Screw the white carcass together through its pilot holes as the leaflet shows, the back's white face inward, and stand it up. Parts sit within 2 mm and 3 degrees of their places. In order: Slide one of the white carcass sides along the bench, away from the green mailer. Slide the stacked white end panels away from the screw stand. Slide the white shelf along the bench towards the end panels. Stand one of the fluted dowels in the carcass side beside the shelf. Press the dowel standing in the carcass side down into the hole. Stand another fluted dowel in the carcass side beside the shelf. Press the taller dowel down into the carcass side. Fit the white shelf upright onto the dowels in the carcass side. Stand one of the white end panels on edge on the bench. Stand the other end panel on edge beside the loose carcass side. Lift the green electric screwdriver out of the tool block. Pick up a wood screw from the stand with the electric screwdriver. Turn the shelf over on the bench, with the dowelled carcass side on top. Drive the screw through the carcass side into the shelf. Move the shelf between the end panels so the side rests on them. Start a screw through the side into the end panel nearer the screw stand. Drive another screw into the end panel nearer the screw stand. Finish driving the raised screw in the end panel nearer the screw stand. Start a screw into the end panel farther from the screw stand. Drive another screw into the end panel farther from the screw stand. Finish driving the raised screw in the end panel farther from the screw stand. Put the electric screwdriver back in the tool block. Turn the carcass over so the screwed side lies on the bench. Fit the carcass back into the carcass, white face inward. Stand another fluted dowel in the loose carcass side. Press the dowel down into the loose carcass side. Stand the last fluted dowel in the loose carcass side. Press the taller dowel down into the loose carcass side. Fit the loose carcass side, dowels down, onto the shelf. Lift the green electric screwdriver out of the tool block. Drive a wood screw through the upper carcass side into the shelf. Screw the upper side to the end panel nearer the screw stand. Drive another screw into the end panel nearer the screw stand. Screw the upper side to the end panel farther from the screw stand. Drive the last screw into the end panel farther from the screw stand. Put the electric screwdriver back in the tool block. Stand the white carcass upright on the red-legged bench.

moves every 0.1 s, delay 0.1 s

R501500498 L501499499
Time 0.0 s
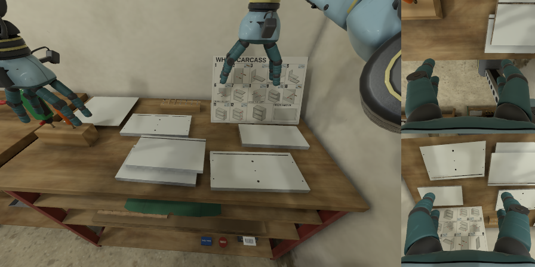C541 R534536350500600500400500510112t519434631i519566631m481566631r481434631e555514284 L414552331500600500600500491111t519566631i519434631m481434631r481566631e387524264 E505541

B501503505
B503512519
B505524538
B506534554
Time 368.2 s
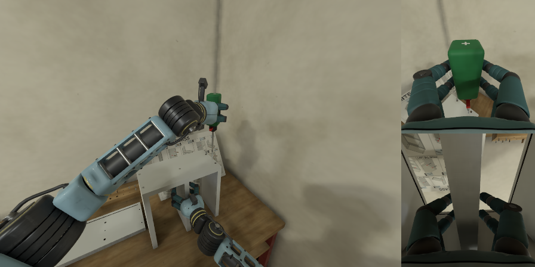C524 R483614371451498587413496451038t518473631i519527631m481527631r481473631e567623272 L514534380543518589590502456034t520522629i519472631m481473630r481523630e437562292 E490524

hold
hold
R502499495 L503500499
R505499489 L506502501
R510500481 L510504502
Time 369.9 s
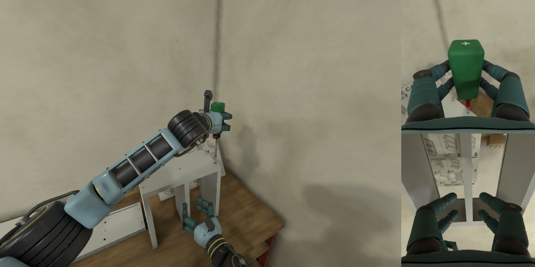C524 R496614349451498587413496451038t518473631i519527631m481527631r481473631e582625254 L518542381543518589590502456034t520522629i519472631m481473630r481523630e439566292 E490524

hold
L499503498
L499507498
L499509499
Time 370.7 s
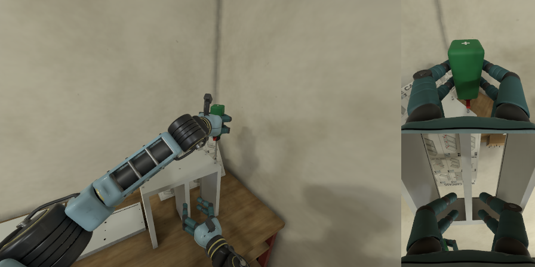C524 R496614349451498587413497451038t518473631i519527631m481527631r481473631e582625254 L518544382543517589590502456034t520522629i519472631m481473630r481523630e438567292 E490524

L500512503
hold
L499512504
L499512504498500501500
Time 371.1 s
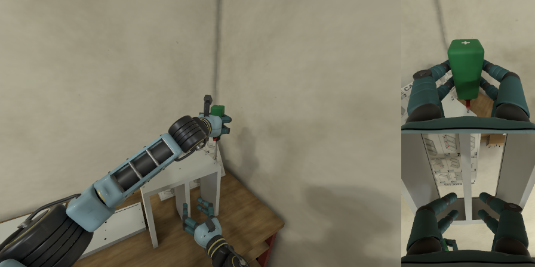C524 R496614349451498587413497451038t518473631i519527631m481527631r481473631e582625255 L518545382543516589590502456034t520522629i519472631m481473630r481523630e439568293 E490524

L499513504
hold
L500514504
hold
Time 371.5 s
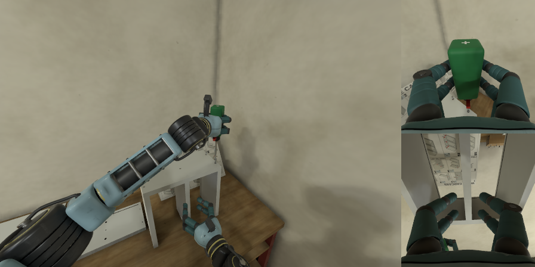C524 R496614350451498587413497451038t518473631i519527631m481527631r481473631e582625255 L518544382543517589590503456034t520522629i519472631m481473630r481523630e439568293 E490524

hold
hold
hold
hold
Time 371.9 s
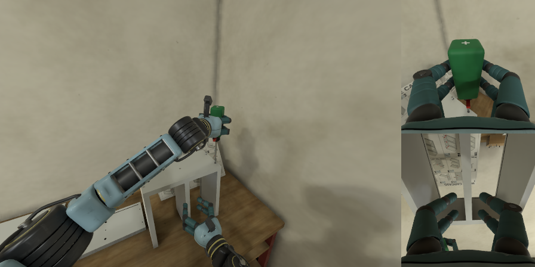C524 R496614349451498587413497451038t518473631i519527631m481527631r481473631e582625255 L518545383543517589590503456034t520522629i519472631m481473630r481523630e439568293 E490524

hold
hold
L500510502
hold
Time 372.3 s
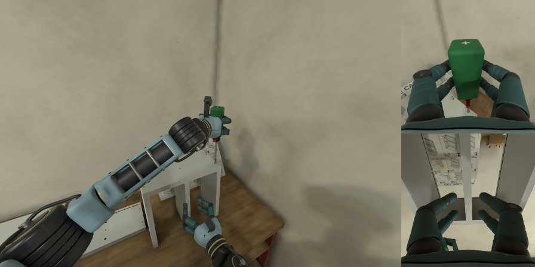C524 R496614349451498587413497451038t518473631i519527631m481527631r481473631e582625255 L518546383543517589590503456034t520522629i519472631m481473630r481523630e439568293 E490524

hold
L500510501
L500510502
hold
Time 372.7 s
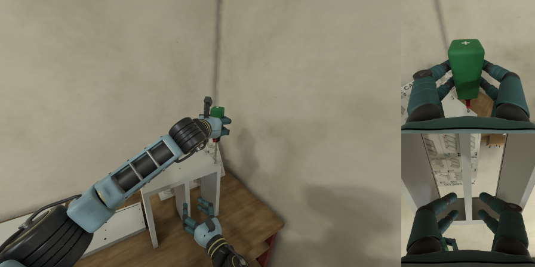C524 R496614349451498587413497451038t518473631i519527631m481527631r481473631e582625255 L518546383543517589590502456034t520522629i519472631m481473630r481523630e439568293 E490524

L500510502
hold
L500510502
L500511502
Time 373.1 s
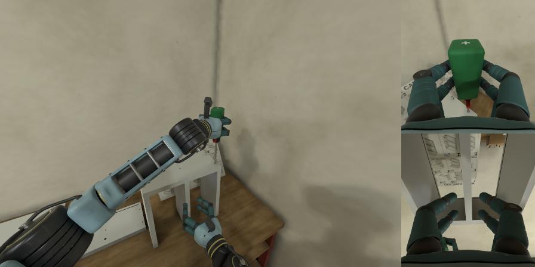C524 R496614349451498587413497451038t518473631i519527631m481527631r481473631e582625255 L518547383543517589590502456034t520522629i519472631m481473630r481523630e439569293 E490524

hold
hold
L500511502
hold
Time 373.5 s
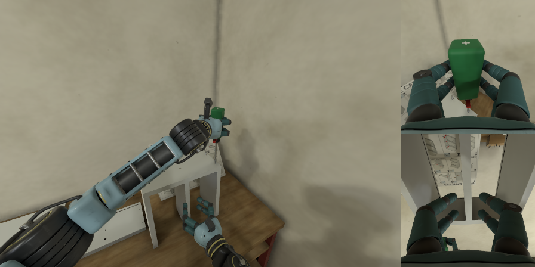C524 R496614349451498587413497451038t518473631i519527631m481527631r481473631e582625255 L518547383542517589590503457034t520522629i519472631m481473630r481523630e439569293 E490524

L500511502
hold
L499511502
L500511502
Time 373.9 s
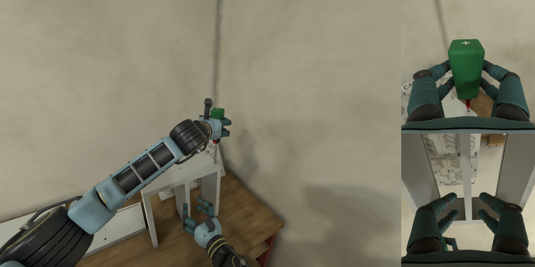C524 R496614349451498587413497451038t518473631i519527631m481527631r481473631e582625255 L518547383542517589590503457034t520522629i519472631m481473630r481523630e439569293 E490524

L500511502
L500512502
hold
L500512503
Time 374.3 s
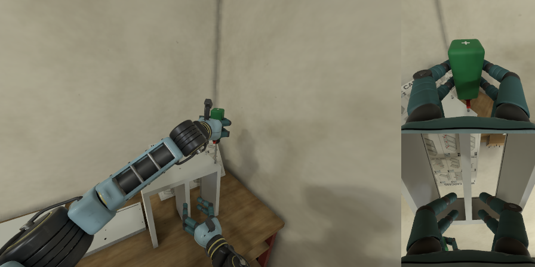C524 R496614349451498587413497451038t518473631i519527631m481527631r481473631e582625255 L518548383542517589590503457034t520522629i519472631m481473630r481523630e439569293 E490524

L500512503
L500512503
L500512503
L500512503
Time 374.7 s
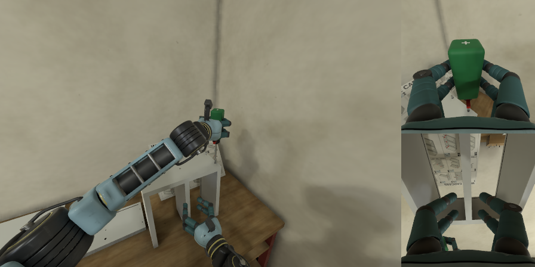C524 R496614349451498587413497451038t518473631i519527631m481527631r481473631e582625255 L518548383542517589590503457034t520522629i519472631m481473630r481524630e439570293 E490524

L500512503
L500513503
hold
L500513503
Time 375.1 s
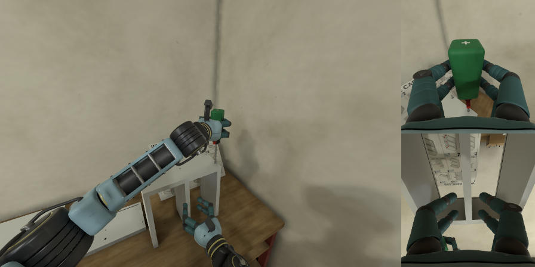C524 R496614349451498587413497451038t518473631i519527631m481527631r481473631e582625255 L518548383542517589590503457034t520522629i519472631m481473630r481524630e439570293 E490524

hold
L500513503
L500513503
L500513503
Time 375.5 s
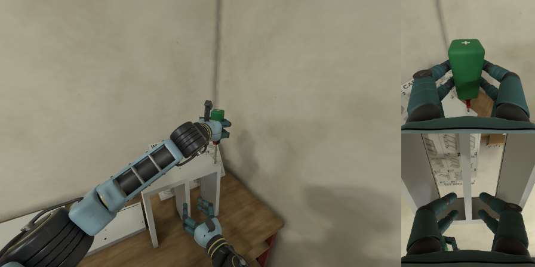C524 R496614349451498587413497451038t518473631i519527631m481527631r481473631e582625255 L518549383542517589590503457034t520522629i519472631m481473630r481524630e439570293 E490524

L500514503
hold
L500514504
L500514504
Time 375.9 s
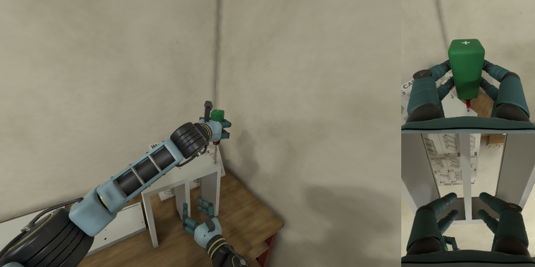C524 R496614349451498587413497451038t518473631i519527631m481527631r481473631e582625255 L518549383542517589590503457034t520522629i519472631m481473630r481524630e439570293 E490524

L500514504
L500514504
L500514504
L500515504
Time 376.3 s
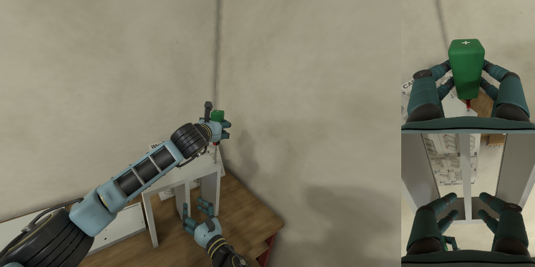C524 R496614349451498587413497451038t518473631i519527631m481527631r481473631e582625255 L518549383542517589590503457034t520522629i519472631m481473630r481524630e439570293 E490524

hold
L500515504
L500515504
hold
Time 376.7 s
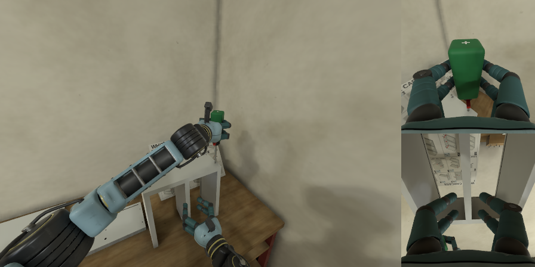C524 R496614350451498587413497451038t518473631i519527631m481527631r481473631e582625255 L518550383542516589590503457034t520522629i519472631m481473630r481524630e439571293 E490524

hold
hold
L500515504
hold
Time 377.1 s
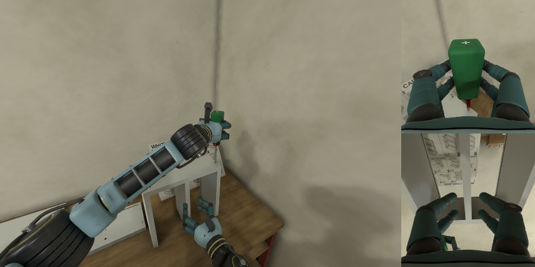C524 R496614350451498587413497451038t518473631i519527631m481527631r481473631e582625255 L518550383542516589590503457034t520522629i519472631m481473630r481524630e439571293 E490524

hold
L500515504
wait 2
L500511503
L500507502
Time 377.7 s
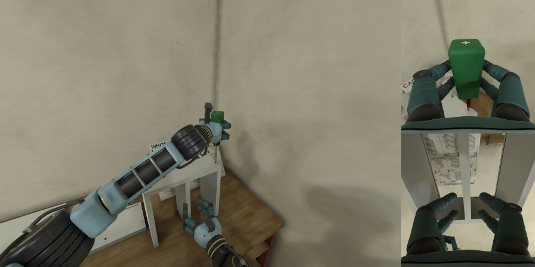C524 R496614350451498587413497451038t518473631i519527631m481527631r481473631e582625255 L518550383541516590591503458034t520522629i519472631m481473630r481524630e439571293 E490524

L500503500
L500499499
L499499498
hold
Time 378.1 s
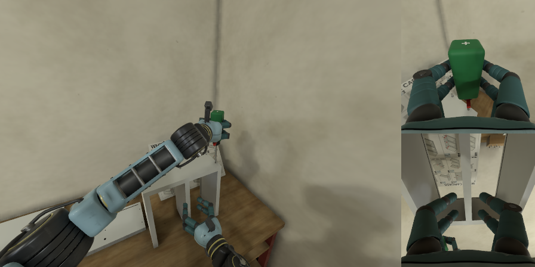C524 R496614349451498587413496451038t518473631i519527631m481527631r481473631e582625254 L518549382541518589591502458034t520522629i519472631m481473630r481524630e438570292 E490524

L499502498
L500505499
L500508500
L500511501
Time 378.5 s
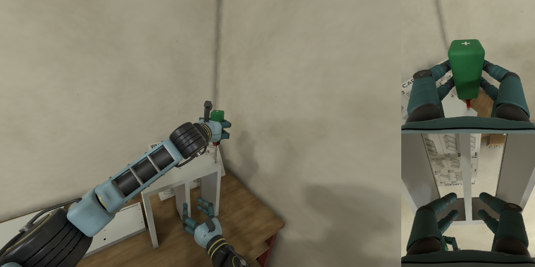C524 R496614349451498587413497451038t518473631i519527631m481527631r481473631e582625254 L518550382542517589590502457034t520522629i519472631m481473630r481524630e438570292 E490524

L500513502
L500514503
L500515504
hold
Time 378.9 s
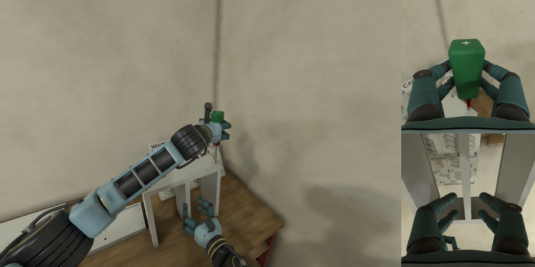C524 R496614349451498587413497451038t518473631i519527631m481527631r481473631e582625255 L518550383542516589591502458034t520522629i519472631m481473630r481524630e438571293 E490524

hold
L500515505
hold
hold
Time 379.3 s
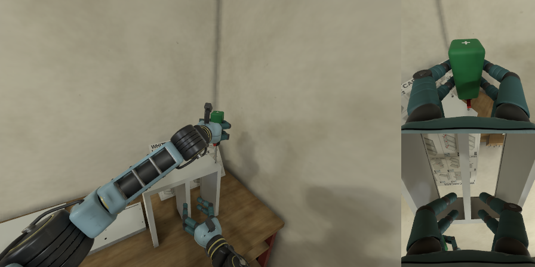C524 R496614350451498587413497451038t518473631i519527631m481527631r481473631e582625255 L518550383542516590590502458034t520522629i519472631m481473630r481524630e439571293 E490524

L500511503
L499505502
L498497500
L496489498
L493481494
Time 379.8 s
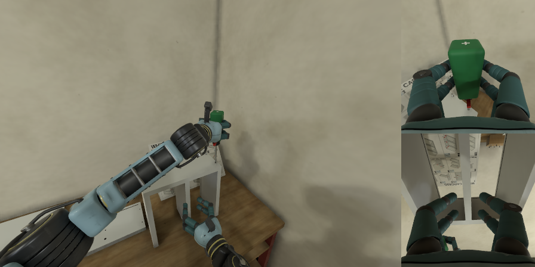C524 R496614349451498587413497451038t518473631i519527631m481527631r481473631e582625254 L518550383541518589591502458034t520522629i519472631m481473630r481524630e438570292 E490524

L489473490
L487471488e492490500
L487474489
L490481492
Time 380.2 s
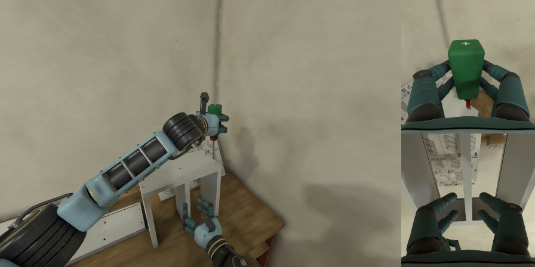C524 R496614348451498587413497451038t518473631i519527631m481527631r481473631e583625253 L515543380543518589590502456034t520522629i519472631m481473630r481524630e436567292 E490524

L493486495
L496491496
L497495497
hold
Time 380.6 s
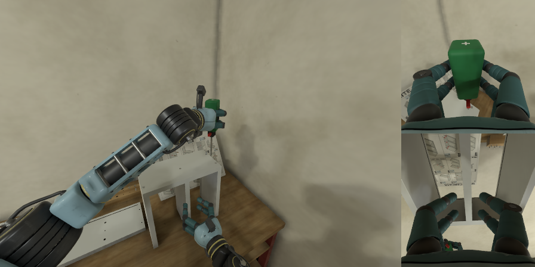C524 R496614348451498587413496451038t518473631i519527631m481527631r481473631e582625253 L513539378543518588590502456034t520522629i519472631m481473630r481524630e434565291 E490524

hold
hold
hold
L498498505
L498497512500501500500
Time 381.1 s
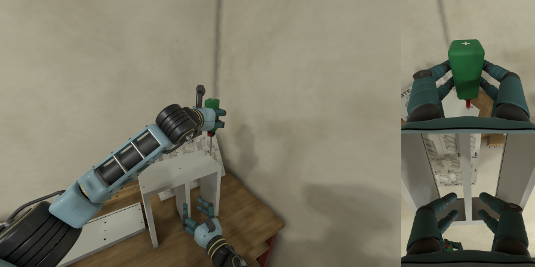C524 R496614348451498587413496451038t518473631i519527631m481527631r481473631e582625253 L513539378543518588590502456034t520522629i519472631m481473630r481524630e434565291 E490524

L496496521
L495496527500502499500
L493496531501502499500
L493496532501503499500
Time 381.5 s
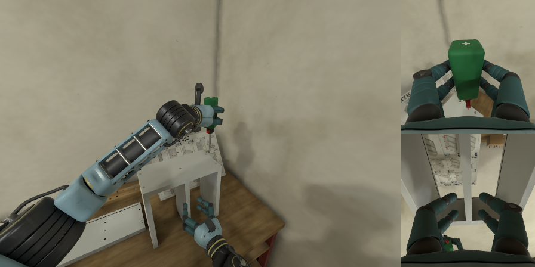C524 R496614349451498587413496451038t518473631i519527631m481527631r481473631e582625253 L512538385544519588589502455034t520522629i519472631m481473630r481524630e436563292 E490524

L492497529
L493497524501502500500
L494498518
L495498513500501500500
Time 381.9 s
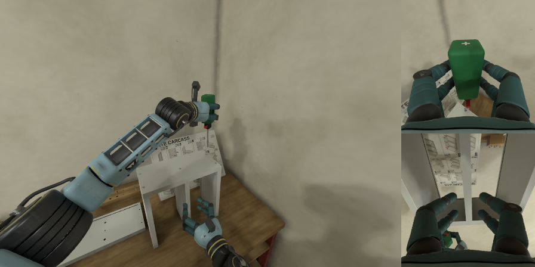C524 R496614348451498587413496451038t518473631i519527631m481527631r481473631e582625253 L510537395547518587588502452034t520522629i519472631m481473630r481524630e441559292 E490524

L496499507500501500500
hold
hold
hold
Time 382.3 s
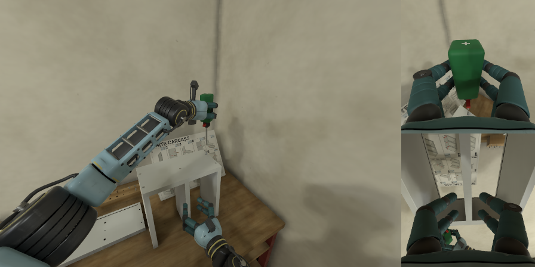C524 R496614348451498587413496451038t518473631i519527631m481527631r481473631e582625253 L509537398548518586587502451034t520522629i519472631m481473630r481524630e443557292 E490524

hold
L500503497
L500507497
L500512497
L499514497
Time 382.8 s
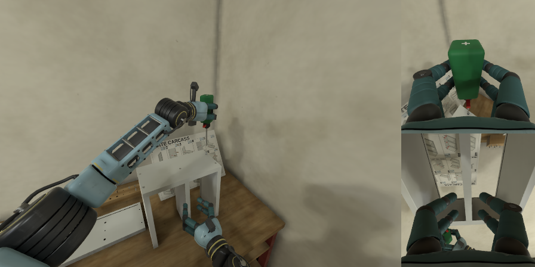C524 R496614348451498587413496451038t518473631i519527631m481527631r481473631e582625253 L509539398547518586587502452034t520522629i519472631m481473630r481524630e443558292 E490524

L499515498500500501500
L499513498
L500510497
L499509497
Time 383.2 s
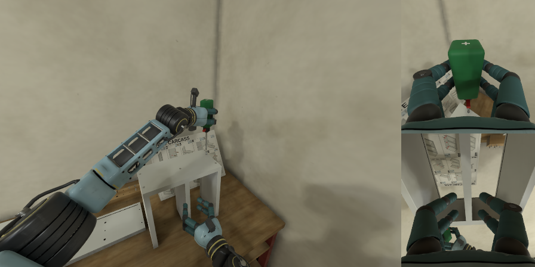C524 R496614348451498587413497451038t518473631i519527631m481527631r481473631e582625253 L509543398547518586587502452034t520522629i519472631m481473630r481524630e442561292 E490524

L499507497
L499505498
L499504498
hold
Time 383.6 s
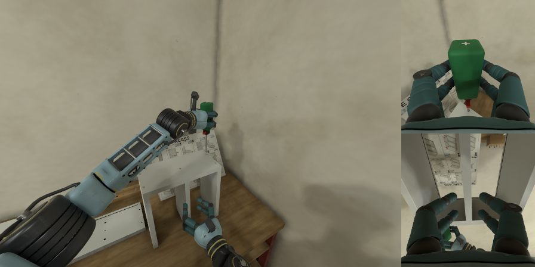C524 R496614348451498587413497451038t518473631i519527631m481527631r481473631e582625253 L509546398547518586587502451034t520522629i519472631m481473630r481524630e441563292 E490524

hold
L499502499
hold
hold
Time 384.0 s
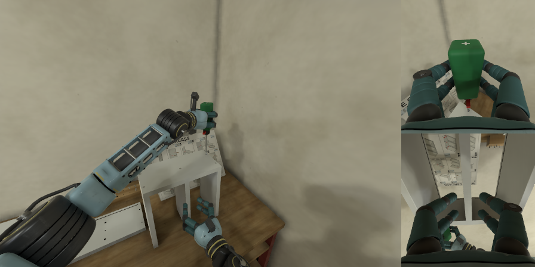C524 R496614349451498587413497451038t518473631i519527631m481527631r481473631e582625253 L509546398547518586587503451034t520522629i519472631m481473630r481524630e441563292 E490524

L499505500
L499507502
L499509502
L499509502
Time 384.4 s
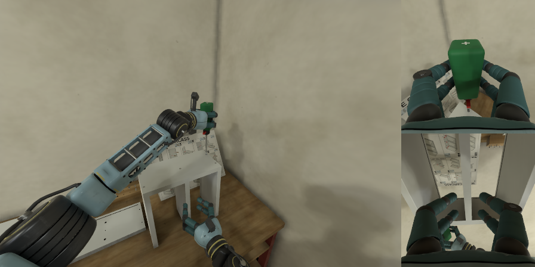C524 R496614349451498587413497451038t518473631i519527631m481527631r481473631e582625254 L509546399547517586588503452034t520522629i519472631m481473630r481524630e441563293 E490524

L499510502
hold
hold
L499511502
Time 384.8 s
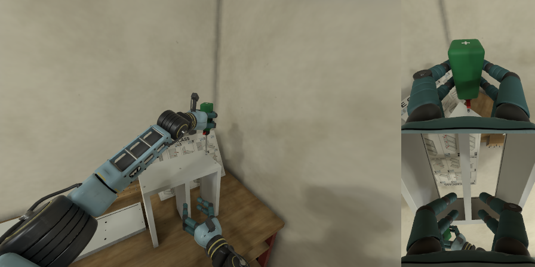C524 R496614349451498587413497451038t518473631i519527631m481527631r481473631e582625255 L509546399547517587588503452034t520522629i519472631m481473630r481524630e442563293 E490524

hold
L500511502
hold
L500511502
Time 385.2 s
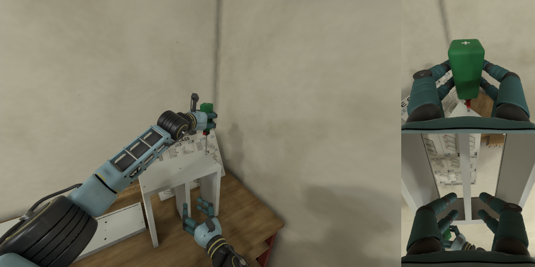C524 R496614349451498587413497451038t518473631i519527631m481527631r481473631e582625255 L509546399547517587588503452034t520522629i519472631m481473630r481524630e442563294 E490524

L499511502
L499511502
L499511502
L499512502
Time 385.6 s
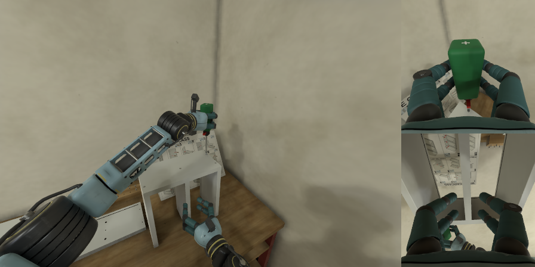C524 R496614349451498587413497451038t518473631i519527631m481527631r481473631e582625255 L509547399547517587588503452034t520522629i519472631m481473630r481524630e442563294 E490524

hold
hold
L499512503
hold
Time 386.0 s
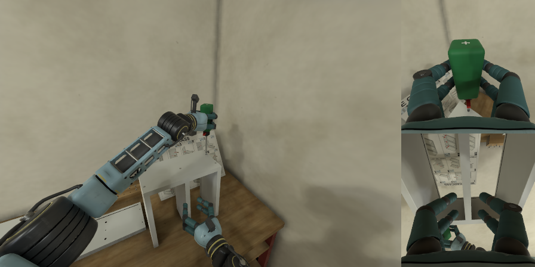C524 R496614349451498587413497451038t518473631i519527631m481527631r481473631e582625255 L509547399547517587588503452034t520522629i519472631m481473630r481524630e442564294 E490524

L499512503
hold
L499512502
L499512502
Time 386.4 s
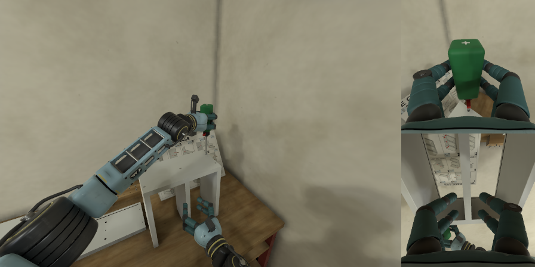C524 R496614349451498587413497451038t518473631i519527631m481527631r481473631e582625255 L509548400547517587588503452034t520522629i519472631m481473630r481524630e442564294 E490524

L499512502
L499512503
L499513503
hold
